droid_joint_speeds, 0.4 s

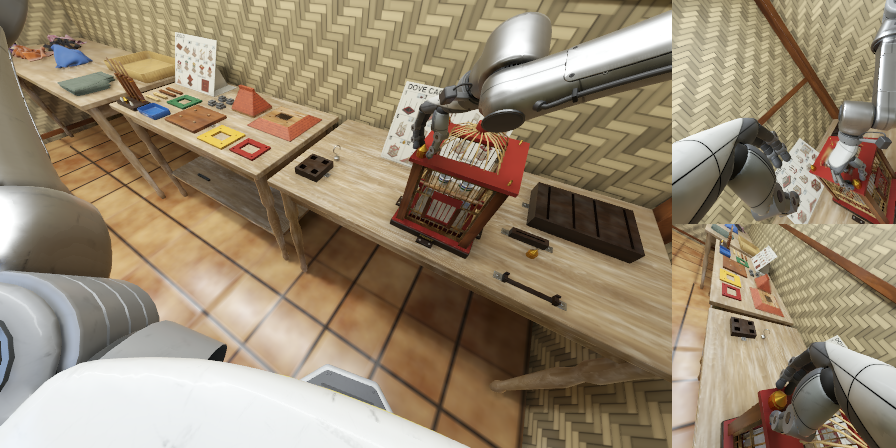R joints 123 49 -119 112 80 -30 64, 664 -28 285, 0 -2 -100, 84 54 -1, 30, tips 15 27 134, 26 74 135, 7 74 135, -11 44 70. L joints 108 74 -63 101 113 -57 11, 634 149 581, 22 -26 -94, -60 72 -34, 42, tips 14 -22 134, 25 -80 135, 7 -80 135, -11 -80 131. Torso joints 671. Base. Camera 129 24 585, 61 20 -77, 31 -95 0

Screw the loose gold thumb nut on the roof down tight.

[-0.53, 0.11, 0.85, -0.45, 1.44, -0.37, -2.65, 0.71, 0.000, 0.000, 0.000, 0.000, 0.000, 0.000, 0.000, 0.000, 0.000, 0.000, 0.000, 0.000, 0.00, 0.00, 0.00, 0.00, 0.00, 0.00, 0.00, 0.60, 0.000, 0.000, 0.000, 0.000, 0.000, 0.000, 0.000, 0.000, 0.000, 0.000, 0.000, 0.000, 0.000, 0.000, 0.000, 0.000]
